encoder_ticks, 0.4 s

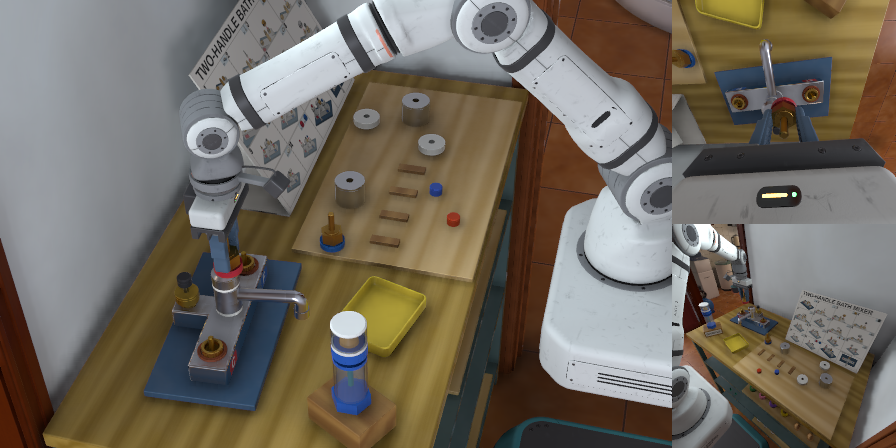R joints -27 35 80 0 65 -156, 606 272 184, 0 -1 -100, -5 100 -1, 32. Torso joints 492. Camera 106 1329 1230, 23 -72 -65, -96 -28 -3
1745,2443,2962,2043,2788,272,32,492

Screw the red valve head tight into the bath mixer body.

1695,2538,2886,2044,2763,151,20,493
